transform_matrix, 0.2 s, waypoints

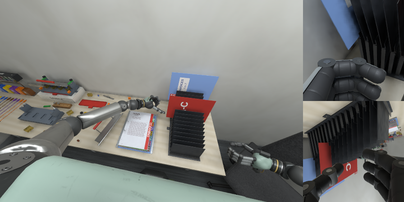R 369 -410 184, 44 82 -37, -85 51 13, 32, tips 0 -26 145, 23 24 146, 0 24 146, -23 24 147. L 654 33 164, 53 -78 -33, -84 -46 -28, 55, tips 0 94 133, 23 22 98, 0 22 98, -23 22 98. Base. Head 10 50. Camera 129 11 797, 63 11 -77, 17 -98 0
right matrix: -0.300 -0.848 0.437 0.369 -0.259 0.514 0.818 -0.410 -0.918 0.133 -0.373 0.184; gripper: 0.032; thumb: 0.000 -0.026 0.145; index: 0.023 0.024 0.146; middle: 0.000 0.024 0.146; ring: -0.023 0.024 0.147
left matrix: -0.063 -0.844 0.532 0.654 -0.428 -0.459 -0.779 0.033 0.901 -0.277 -0.333 0.164; gripper: 0.055; thumb: 0.000 0.094 0.133; index: 0.023 0.022 0.098; middle: 0.000 0.022 0.098; ring: -0.023 0.022 0.098
base: 0.000 0.000 0.000
head: 0.176 0.872

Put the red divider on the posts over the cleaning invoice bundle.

right matrix: -0.264 -0.872 0.412 0.420 -0.322 0.483 0.814 -0.410 -0.909 0.082 -0.409 0.194; index: 0.023 0.023 0.146; middle: 0.000 0.024 0.147
left matrix: -0.060 -0.840 0.539 0.655 -0.422 -0.468 -0.777 0.033 0.905 -0.274 -0.326 0.164; gripper: 0.054
